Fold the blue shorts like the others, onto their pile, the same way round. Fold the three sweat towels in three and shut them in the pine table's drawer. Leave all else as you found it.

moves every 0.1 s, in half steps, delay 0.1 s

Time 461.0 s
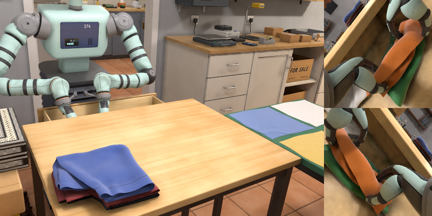C522 R410654557495600505567507426050t513509605i517572605m503571605e322605565 L440654576498600506466493594037t513481604i517434605m503429604e485613648

Rt500505500i500496500 Lt500508501i500496500m500500501
Rt501511498i500493499m500495499 Lt499513501i500492501m500496501
Ri500493499m500495499 Lt499512500i500493500
Rt500507499m500495499 Lt500507500
Rt500501500
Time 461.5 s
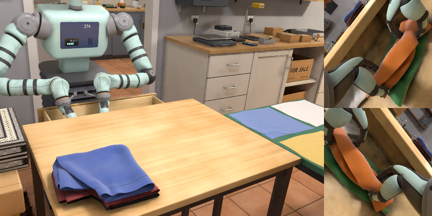C522 R410654557495600505567507426030t514521603i517563605m503565605e322605565 L440654576498600506466493594050t512491604i517429605m503428606e485613648

Rt499499501m500497501
Lt500498500i500502500m500502500
Rt499498501i500501501m500500501 Lt500494500i500504501
Rt500495501i500502501m500502500 Lt500488499i500507500m500504499
Rt500493501i500503501m500503500 Lt501485498i500510499m500505499
Rt500494500i500503500m500503500 Lt500490499i500507499m500505499
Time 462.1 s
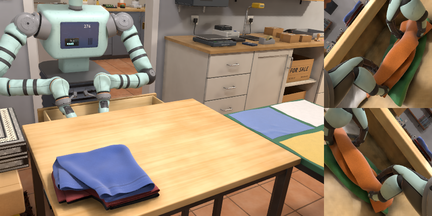C522 R410654557495600505567507426033t513517605i517563605m503564605e322605565 L440654576498600506466493594041t513485604i517433605m503431605e485613648

Rm500502500 Li500505500m500505500
Lt500500501
Lm500503500
Rt500502500i500498500m500498500 Lt500501500
Rt500506500i500497500 Lt500502500i500499500m500501500
Rt501511498i500494499m500497499 Lt500506500i500496500m500498500
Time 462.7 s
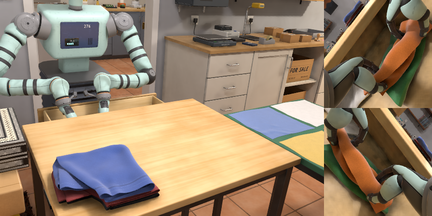C522 R410654557495600505567507426040t513513605i517565605m503565605e322605565 L440654576498600506466493594029t513480604i517439605m503437605e485613648

Rt501514498i500492499m500496499 Lt500508500i500494500m500496500
Rt500508498i500494499
Rt500502500i500498500
Ri500499500m500498500 Lt500499500i500502500m500502500
Rt500498501i500500501 Lt500494500i500503500m500501500
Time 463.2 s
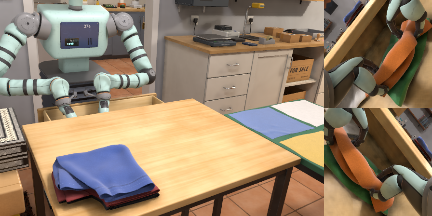C522 R410654557495600505567507426023t513524603i517558605m503561604e322605565 L440654576498600506466493594041t513488604i517434605m503434605e485613648

Rt499496501i500501501m500500501 Lt500488499i500507500m500503500
Rt499494501i500503501m500501501 Lt501484498i500509499m500504500
Rt499497501i501500500m500498501 Lt501486497i500509498m500505499
Rm500498500 Li500507498m500505499
Rt500503500i500497500m500497500 Lt500493498i500506499m500505499
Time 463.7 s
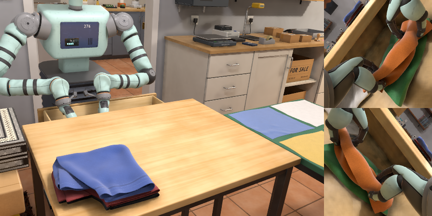C522 R410654557495600505567507426029t513519605i518560606m503560606e322605565 L440654576498600506466493594019t514473602i517443604m503439604e485613648

Rt500505499i499496499m500498499 Lt500495499
Rt501511498i499493499m500496499 Lm500503500
Rt501514496i500491497m500495498 Lt500497500i500503500
Rt501513497i500492498 Li500504499m500503500
Rt501512496i500492498m500495499 Lt500491497i500507498m500505499
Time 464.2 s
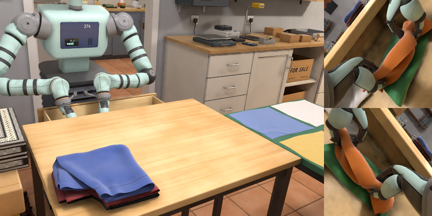C522 R410654557495600505567507426015t514527603i518553604m503556604e322605565 L440654576498600506466493594017t513473603i517444605m503442604e485613648

Lt501489497i500508498
Rt500511496i500492498 Lt501489497i500508498m500505499
Rm500495499
Rt500512497i499492498 Lt501490497i499508498
Rt500512496 Lt501489497i499509498m500505499
Ri499491497m500495498
Rt500513496 Lt501488496
L501498503i500510497m501506498
Ri500491497
hold
Rm501495498
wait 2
R501488503 L501488503
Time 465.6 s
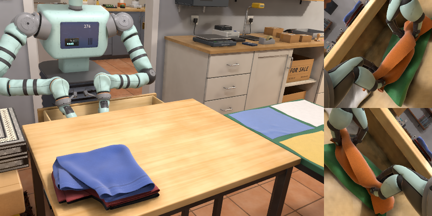C522 R410654557495600506567507426011t514529604i517552605m504554605e322605565 L440654576498600506466493594012t513470603i517446605m504445605e485613648

R501478503 L501478503
R502470504 L502470504
R501464505 L501464505
R501464505 L501464505
R501468505i500490497e505490487 L500468504
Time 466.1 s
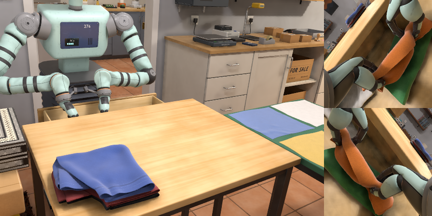C522 R410648557495600505567507426011t514529604i517552605m504554605e322605564 L440648576497600506466493594012t513470603i517447605m504446605e486613648

R502474504 L501474503
R501480503 L501480503
Rt500513495
R499494502
hold
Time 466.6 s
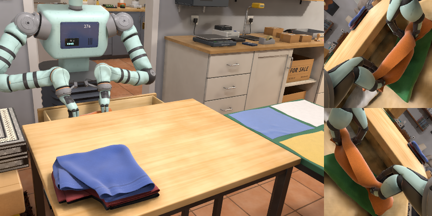C522 R410643558495600505567507426011t514529604i518552605m504554605e323603562 L440643577497600506466493594012t513470603i517447605m504446605e485613648

Rm500494499
hold
R502498504 L502496504e509494496
R512496514t500514495m500495498 L511494513
R525494524502500501500 L525492524503500499500
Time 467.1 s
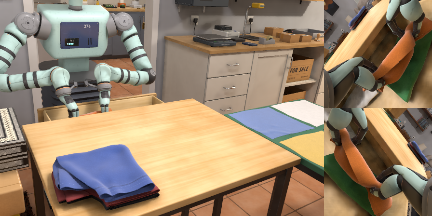C522 R410643558495600505567507426011t514529604i518552605m504553605e323603562 L440643577498600506466493594012t513470603i517447605m504446605e486612648

R539492537503500502500 L539492537505500499500
R550492546503500502500 L548494545507502500500
R555494549503500502500 L553496548
R555496549 L554498546504500500500e547476551
R553498548502500501500 L554498546505500499500e547472551
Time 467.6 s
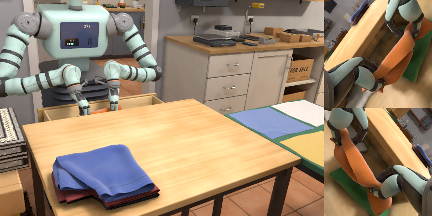C522 R421642568494599508566510426011t514528604i518551605m504553605e337610565 L451642587498599510467490594011t513470603i517447605m504446605e494610658

R553500548 L554500546e543470553
R553500548502502501500m500495498e567514521 L555502544503502499500
R554500546502502501500 L555502544503502499500
R553502543502500501500 L556502543503500499500
R553504543503500499500 L556504543504500500500
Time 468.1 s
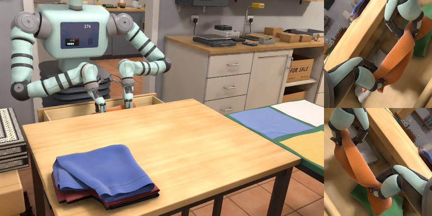C522 R436643581492599510565513425011t514528604i518551605m504553605e355615572 L466642599498599513467487594011t513470603i517447605m504446605e506601674

R552506542 L554508542
R553510541e556494519 L552510538501500498500
R549514536500500500500e552490514 L549514536501500498500
R543514530 L544516531
R532512524 L532514524
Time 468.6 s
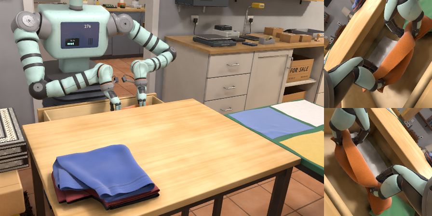C522 R451646592491599511565514425011t514528604i518551605m504553605e371615579 L481646610498599515468485593011t513470603i517447605m504446605e512590689

R522508518 L522508518
R509502508 L511502509
hold
R498498499
L497498501
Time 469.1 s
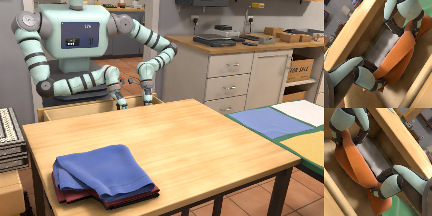C522 R457648596491599511565514425011t514528604i518551605m504553605e376614582 L487648614498599515468485593011t513470603i517447605m504446605e513585694

hold
hold
R497502501 L499502502
R499508502 L500506500
R499512502 L502512501
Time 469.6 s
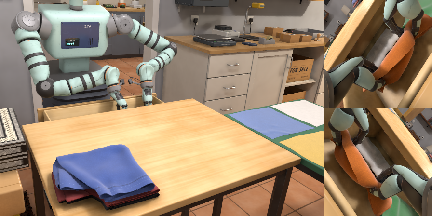C522 R457649596492599511565514425011t514528604i518551605m504553605e376614582 L487649614498599515467485593011t513470603i517447605m504446605e513586694

R501516503 L501516503
R501518503 L501518503
R501518503 L502518504
R501516503 L502516504
R502512501 L501512503
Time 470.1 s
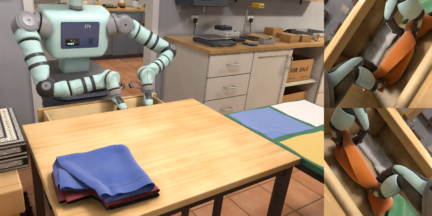C522 R458655596492599511565514425011t514528604i518551605m504553605e376614582 L488655615498599515467485593011t513470603i517447605m504446605e512588695

R501510503 L499510502
R499508502 L499506502
hold
hold
hold
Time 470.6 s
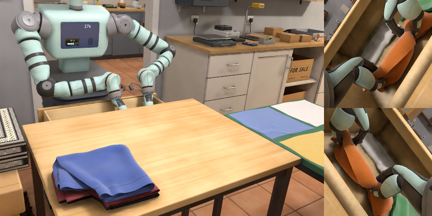C522 R458657597492599511565514425011t514528604i518551605m504552605e376614582 L489657615498599515467485593011t513470603i517447605m504446605e511589695

hold
hold
L498498499
hold
L497498501
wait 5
Rt500511497i500493498m500496499 Lt501490497i500508498m500504499
Rt499501500i500500499m500501500 Lt501491497i500507498
Rt498495500i500505500m500503500 Lt501494498i500505499m500502499
Rt498495500m500503500 Lt500501500i500501500m499500500
Rt498496500i500504501m500503500 Lt500506501i500497500m499498500
Lt500506501
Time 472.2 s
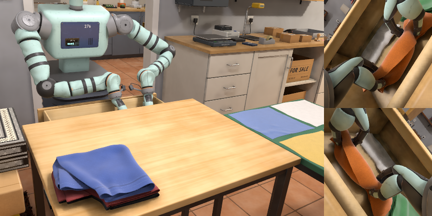C522 R458657597492599511565514425019t513523604i518555605m504556605e376614582 L488657615498599515467485593014t513472604i518446605m504445605e511589695

Rt499499500i500502501m500501500 Lt500504500i500498500
Rt499497500i500504500m500502500 Lt500504500i500497500m500498500
Rt499496500i500505500m500503500 Lt500505500i500496500m500496500
Rt500496500m500502500 Lt500505500i500497500
Lt500502500
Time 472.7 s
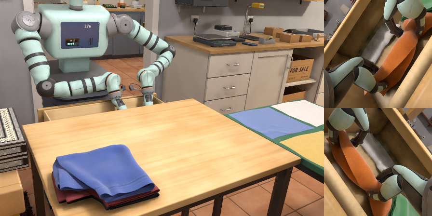C522 R458657597492599511565514425027t512519605i518560605m504559605e376614582 L488657615498599515467485593026t513480605i518442605m503442605e511589695

Ri500502500m500503500 Lt500501500i500498500m500498500
Rt500498500m500504500 Lt500502500i500497500m500497500
Li500497500
hold
Rt500498500i500502500m500502500 Lt500502500i500498500m500498500
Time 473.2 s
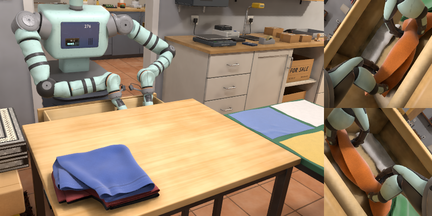C522 R458657597492599511565514425034t512516605i518563605m504563605e376614582 L488657615498599515467485593034t513484605i518437605m503437605e511589695

Rt500496500i500504500m500504500 Lt500504500i500496500m500496500
hold
Rm500502500
Ri500502500m500502500 Lt500502500i500498500m501498500
Rt501496500i500504500m500504500 Lt500504500i500496500m501496500
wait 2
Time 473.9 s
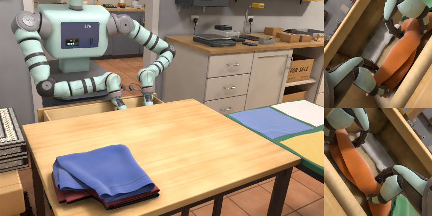C522 R458657597492599511565514425044t512511605i518568605m503568605e376614582 L488657615498599515467485593044t512489605i518432605m504432605e511589695

Rt500498500i500502500m500502500 Lt500502500i500498500m500498500
Rt500496500i500504500m500504500 Lt500504500i500496500m500496500
hold
hold
Rt500497500i500502500m500502500 Lt500503500i500498500m500498500
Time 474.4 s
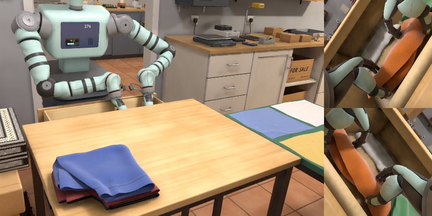C522 R458657597492599511565514425056t513505605i518573605m503574605e376614582 L488657615498599515467485593056t512495605i518426605m504426605e511589695

Rt500496500i500504500m500504500 Lt500504500i500496500m500496500
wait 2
Rt500497500i500503500m500503500 Lt500503500i500498500m500497500
Rt500496500i500504500m500504500 Lt500504500i500496500m500496500
Li500497500
hold
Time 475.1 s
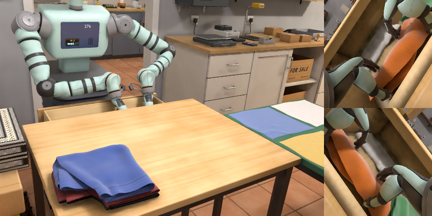C522 R458657597492599511565514425068t513499605i518580606m503580605e376614582 L488657615498599515467485593068t512501605i518420605m504420605e511589695

hold
hold
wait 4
R496472500e504496493 L497472501
R496448500t500502500i500498500m500498500e505496496 L497448501t500498500i500502500m500503500
R497444501t500503500i500499500m500499500e508496502 L497444501t500497500m500501500
